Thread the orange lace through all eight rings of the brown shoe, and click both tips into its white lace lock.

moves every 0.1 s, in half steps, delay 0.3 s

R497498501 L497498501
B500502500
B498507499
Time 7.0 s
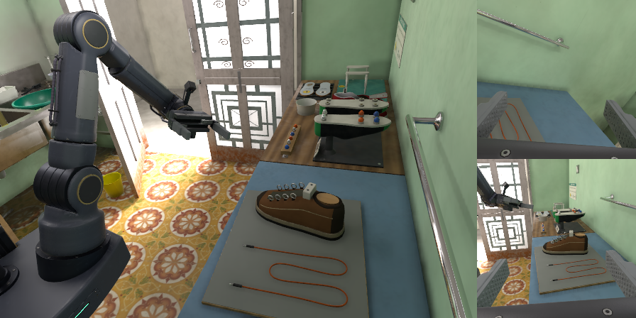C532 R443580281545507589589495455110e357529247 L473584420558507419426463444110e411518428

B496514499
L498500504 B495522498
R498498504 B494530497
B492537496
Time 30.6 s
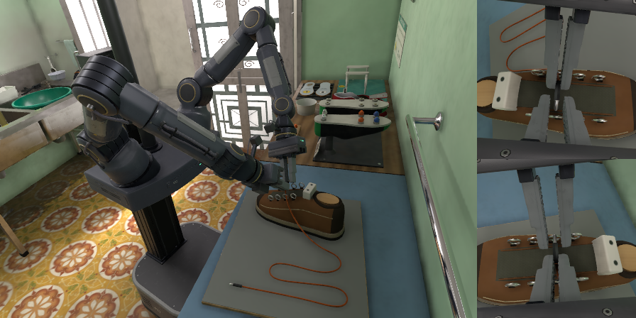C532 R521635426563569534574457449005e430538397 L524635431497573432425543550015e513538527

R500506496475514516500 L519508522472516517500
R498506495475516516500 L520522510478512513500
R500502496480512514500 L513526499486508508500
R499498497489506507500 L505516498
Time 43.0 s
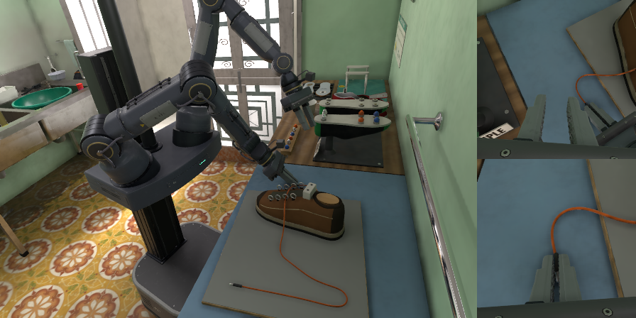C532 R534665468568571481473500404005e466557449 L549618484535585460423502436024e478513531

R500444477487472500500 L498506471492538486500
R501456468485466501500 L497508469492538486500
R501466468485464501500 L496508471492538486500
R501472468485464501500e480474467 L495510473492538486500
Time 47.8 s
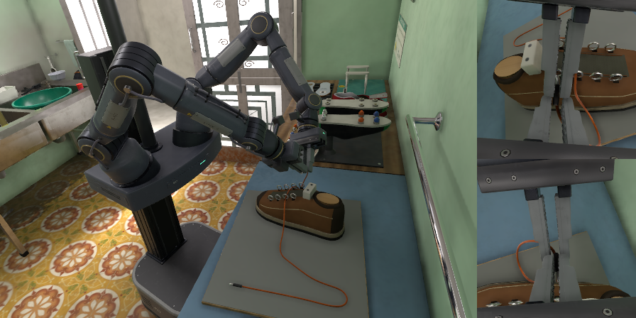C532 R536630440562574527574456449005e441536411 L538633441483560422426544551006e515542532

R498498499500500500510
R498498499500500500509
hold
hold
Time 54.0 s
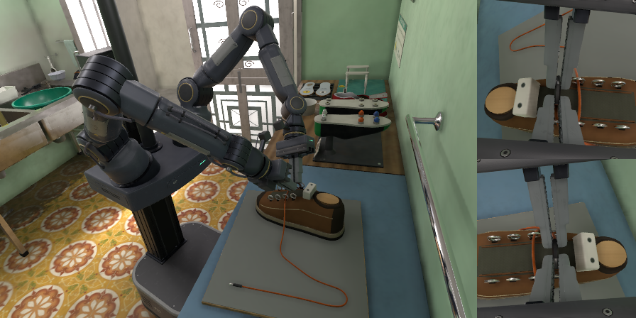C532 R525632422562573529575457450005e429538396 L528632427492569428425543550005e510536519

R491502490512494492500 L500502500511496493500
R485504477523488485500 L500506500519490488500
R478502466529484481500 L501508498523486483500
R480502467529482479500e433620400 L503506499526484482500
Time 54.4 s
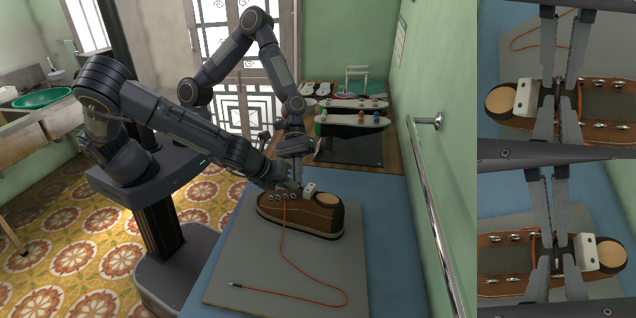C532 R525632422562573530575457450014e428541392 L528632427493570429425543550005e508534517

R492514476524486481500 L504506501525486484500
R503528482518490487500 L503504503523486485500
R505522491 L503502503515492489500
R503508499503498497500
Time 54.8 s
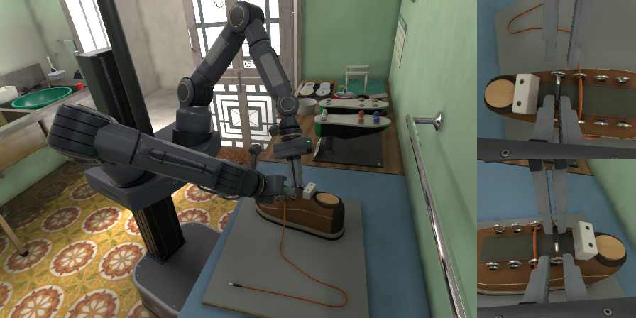C532 R522633416566557549575457450014e416563373 L529634426507581442425543550005e496527504

hold
hold
hold
hold
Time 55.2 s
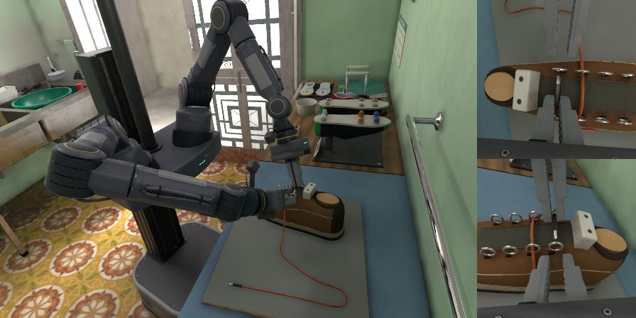C532 R522637414567551555575456450014e415570370 L530634427515585450425543551005e489525498

hold
R500498504 L499498504
hold
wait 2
R501500503 L495502492501498498500
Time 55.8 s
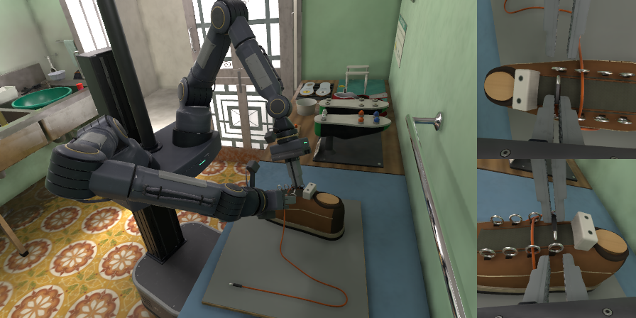C532 R523637414567551555575456450014e415570370 L530634427515585449425543551005e489525498

R502502505 L490506481503496499500
R504502506 L486508475503498499500
R504502506 L486508475
R504502506499500502500 L489504483
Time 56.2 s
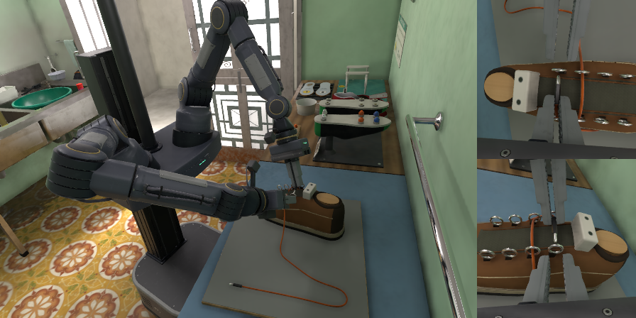C532 R523637415567551555575456450014e416570370 L529635425516585450425543550005e488526495

R504502506 L492502488
R502500505
hold
hold
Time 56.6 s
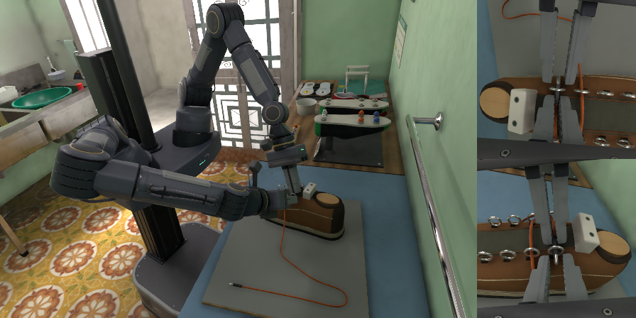C532 R524638415566551555575457450014e418570371 L527636421516586451425543550005e486527491

R499500502500500500486
hold
R499498502
hold
L499498502500500500510
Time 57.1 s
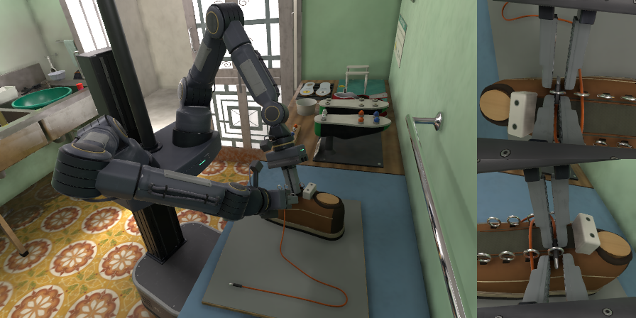C532 R524638416566551555575457450006e418570371 L527636421516586451425543550005e486527491

L499500502500500500509
hold
hold
R497498501 L497496501500500500505
R495500496 L492482505
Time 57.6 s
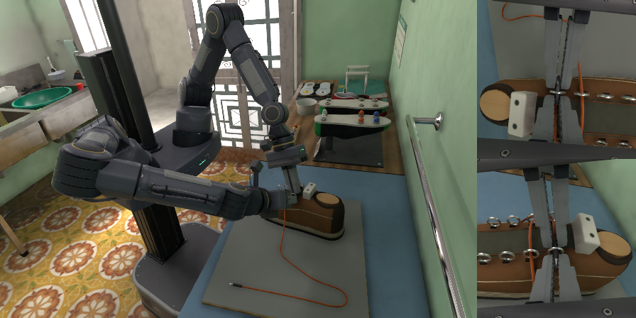C532 R524638416566551555575457450005e418570371 L527636421516586451425543550011e486527491

R493502489 L485466511
R490504486 L482456513
R490504486 L479456511497500501500
R491504484 L474456501488504508500
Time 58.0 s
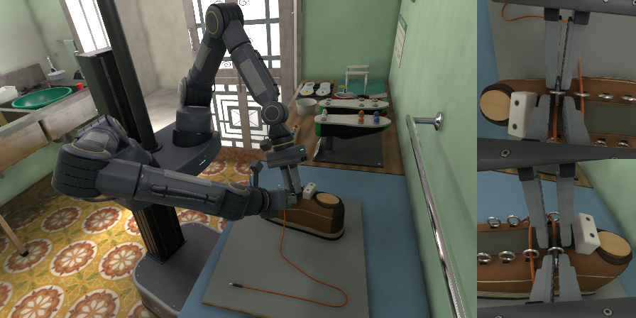C532 R524638415566551555575457450005e417570371 L526634421516586451425543550014e483525492

R490500486501500498500 L469460492479508516500
R484488485505496498500 L471466487473512520500
R475472486510492495500 L470472482471514521500
R469462486515490495500 L471476481469514520500
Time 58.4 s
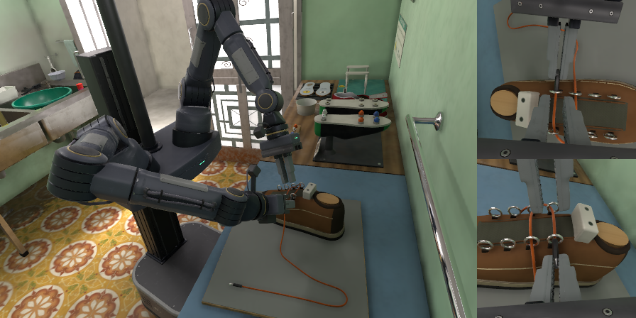C532 R522639411566551555575457450005e415572369 L521626422512583446424543549014e483521501

R467458492517488494500 L471476481469512520500
R465456491517488494500 L471474481469512520500
R467456492515488493500 L471474481468514522500
R467456490515488493500 L471474481469514520500
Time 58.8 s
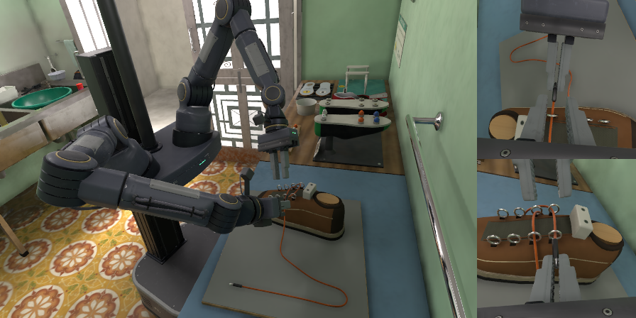C532 R517634409565545562576459450005e408573367 L515620418496571430423542548020e497526514

R467456490515488493500 L472474483469514520500
R466456489517488494500 L472472483471512521500
R465456491517488494500 L472472483470512523500
R466456489517488496500 L472474483468514522500
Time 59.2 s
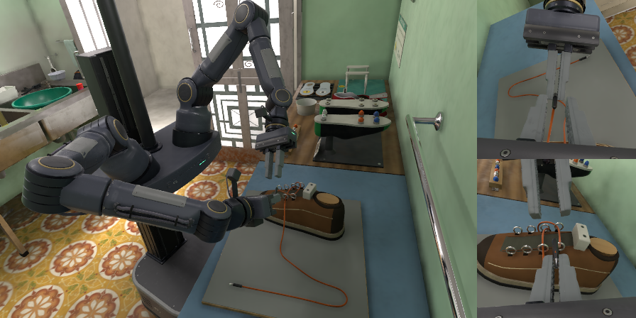C532 R511625406561534572578460452005e402574366 L510615414479553418421540546020e509535522

R469458491515488495500 L475476486471512519500
R481472495e491512496 L483484494481508512500
Re497514497 L492492499
hold
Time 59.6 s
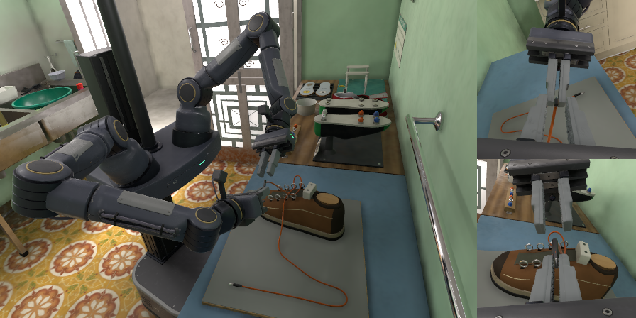C532 R504616404556523580581463454005e398575365 L504610410465530411419538545020e518546525

hold
L500508496499500502500
L498514489
L497516486
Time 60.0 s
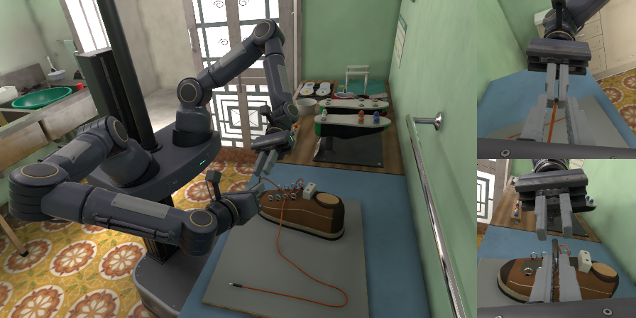C532 R502614403554521582581463455005e397576365 L503608409462524411419538545020e519548525

L496512488
L497508490
hold
L498500499
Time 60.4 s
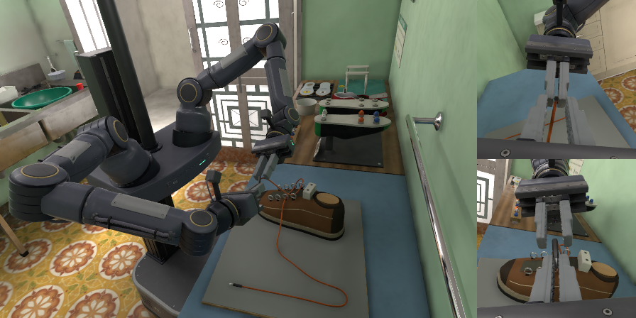C532 R502614403554521581581463455005e397576365 L503611407462523411418537545020e521551522

hold
L499498502500500500480
L499498502
hold
hold
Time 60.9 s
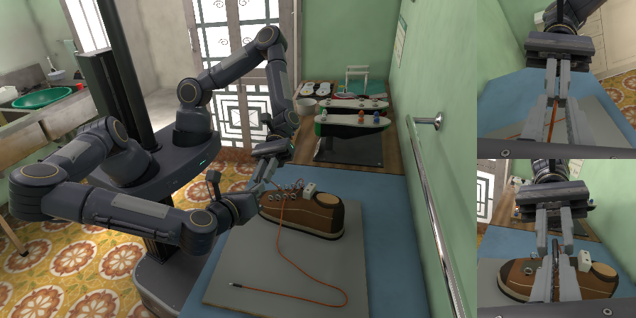C532 R502614403554521581581463455005e397576365 L503612406462523411418537545020e521552522

hold
hold
hold
hold
R497498501501500498510
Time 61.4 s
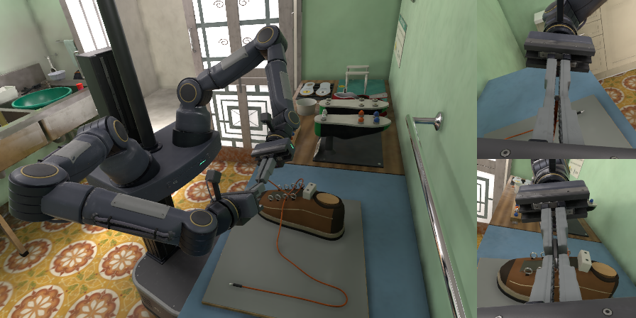C532 R502614403554521581581463455005e397576365 L502612406462523411418537545005e521552522

R497498501501500498509
hold
hold
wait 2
R498502499 L503498503504494501500
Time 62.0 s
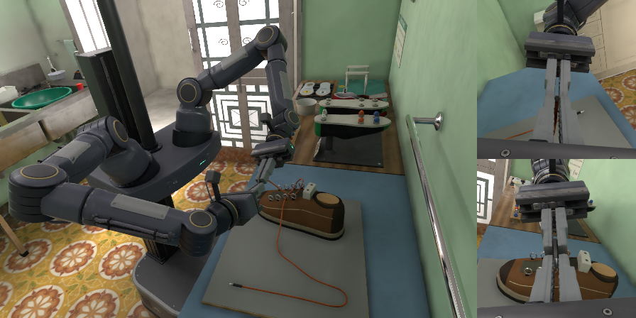C532 R502614403554520581581463455014e396577364 L502612406462524411418537545005e521552522

R496508492 L516500504512482507500
R497512486 L523502507517474511500
R496514482501500503500 L527502508521470512500
R499512485500504504500 L527502508520470510500
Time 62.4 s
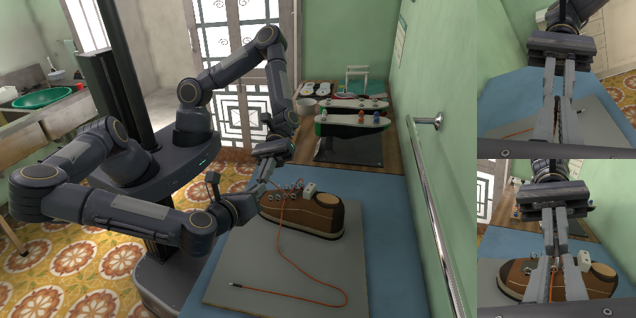C532 R502615402554520581581463455014e396577364 L504612406466526410416534542005e520551522

R504510491502508505500 L525502507520470510500
R508508496502510505500 L524504509522470510500
R510506502502510507500 L524502509521470512500e493488508
R511504504502512507500 L522504508521470512500e484476496
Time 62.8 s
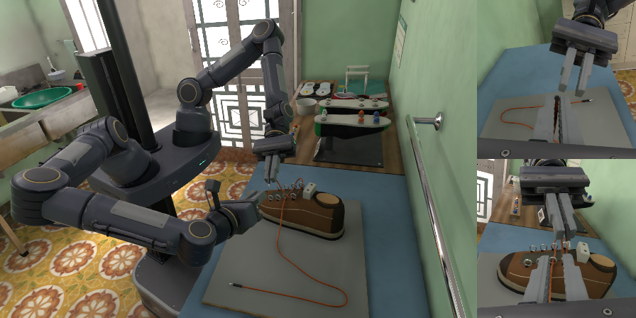C532 R502618399556520580581465453014e396578364 L510613407483537409406522526005e518547525

R511502504504512508500 L524504511520472510500e466454477
R512502502504512508500 L524502509520470510500
R509502504502510507500 L526502510520470510500
R511502504502510505500 L526502510522470510500
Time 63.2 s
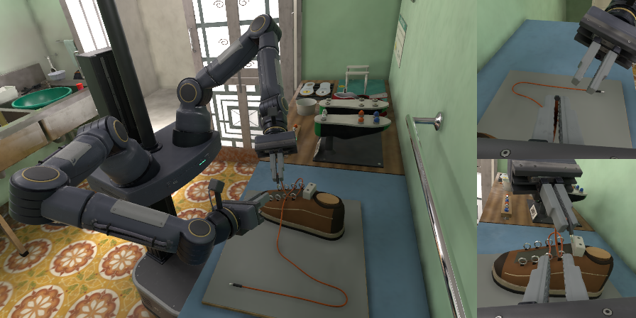C532 R504619399561522576578470446014e396578364 L515614409498550413401511509005e514540524

R511502504504512506500 L526502512522470510500
R511502504504512508500 L523500513519470511500
R509502504502512507500 L523502513519470511500
R511502506502510507500 L525502514522470510500
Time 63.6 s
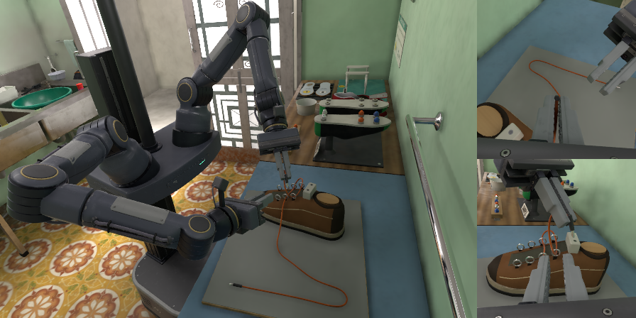C532 R507620400566523572575475439014e396576364 L520615410511563423401504488005e505531518

R511504504504510508500 L523504513522470510500
R511502504504510508500 L521502512520470510500
R509502504502512507500 L522502515519470511500
R509502504502512507500 L522502515521470512500
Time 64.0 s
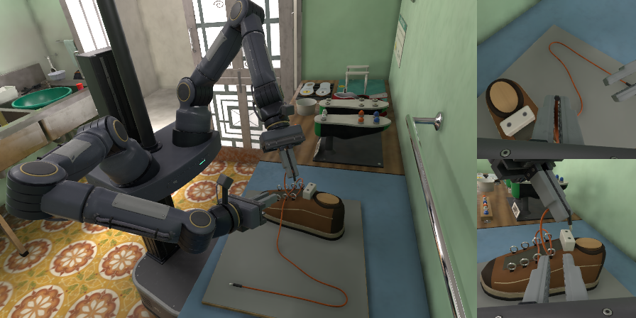C532 R509621400570525567572480433014e396575365 L525616413521574436405499468005e502529515

R511504504502512505500 L520502514522472510500
R511502504504510506500 L520504514520472510500
R509502504504510508500 L520508514520470510500
R509502504502512507500 L517520513516476508500
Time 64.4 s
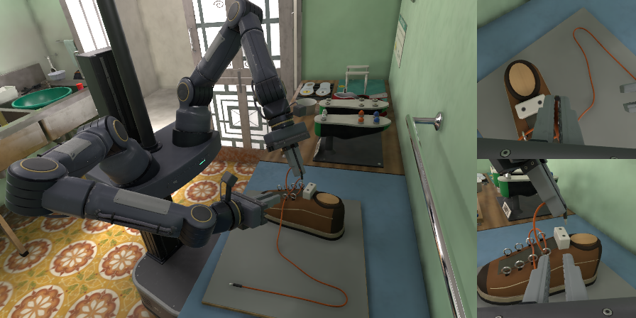C532 R512622400574528562567485427014e397573365 L530616415526584453414498448005e501529510

R511502504502512507500 L510534508511484506500
R509502504502510505500 L504534506
hold
hold
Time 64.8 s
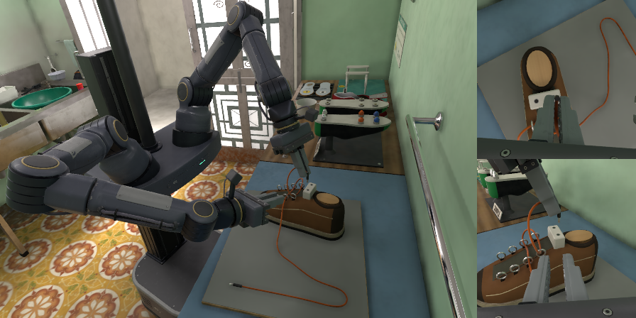C532 R514622401577530556561490422014e398572366 L533621417528591468424500435005e501531504

hold
hold
L499506502502500501500
L498512499
L498514499
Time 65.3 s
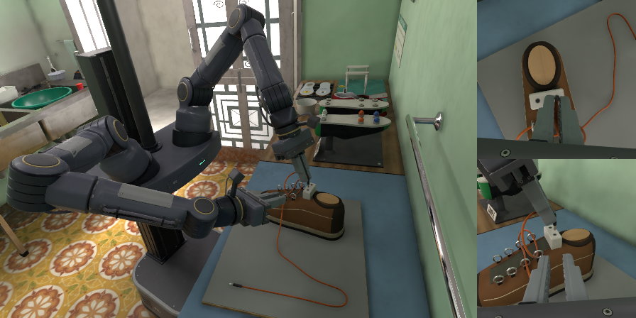C532 R515623401578530555560491420014e398572366 L534623417528591468425500434005e501532503

L500510500
L499510502
L499514502
L499520502
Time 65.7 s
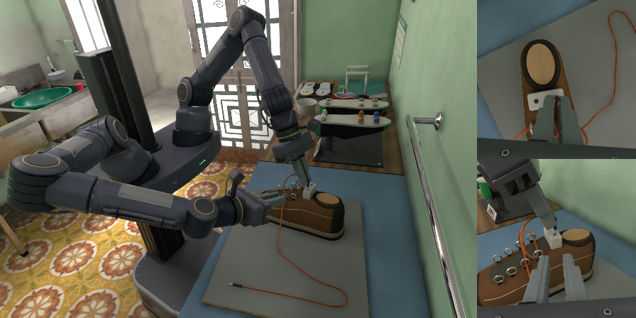C532 R515623401578530555560491420014e398572366 L534625417527591469425500434005e502533502

L500518500
L500518500
L502518501
hold
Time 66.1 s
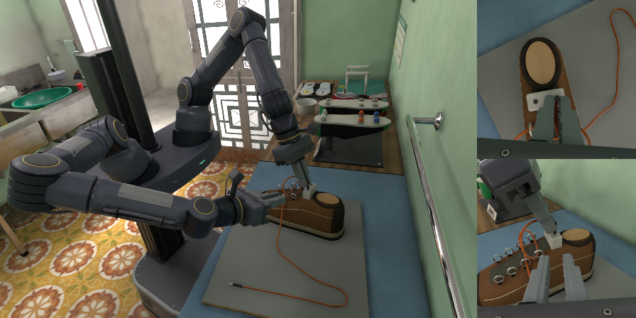C532 R515623401578530555560491420014e398572366 L534627417528591469425500434005e502534501

hold
hold
hold
L499506502
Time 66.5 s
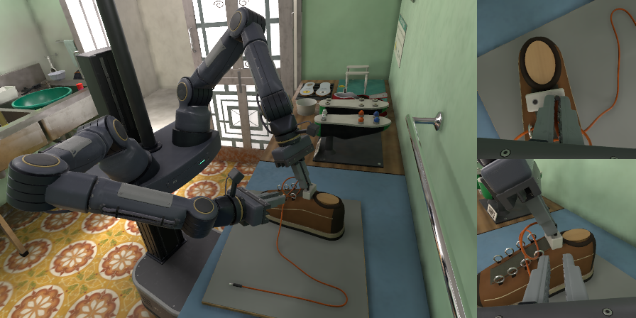C532 R515623401578530555560491420014e398572366 L534628417528591468425500434005e502534501

L499498502
L499496502
hold
hold
hold
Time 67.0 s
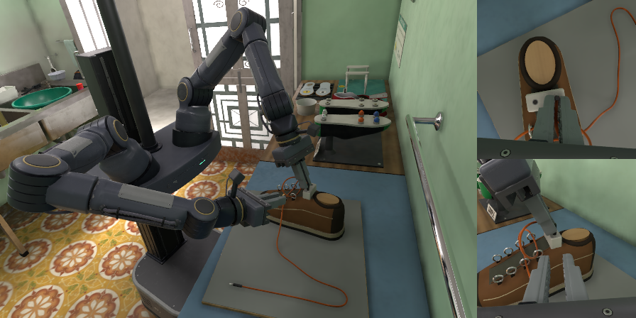C532 R515623401578531555560491420014e398572366 L534628417527591469425500434005e503534501

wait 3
L499494502
hold
hold
L499494504498500499510
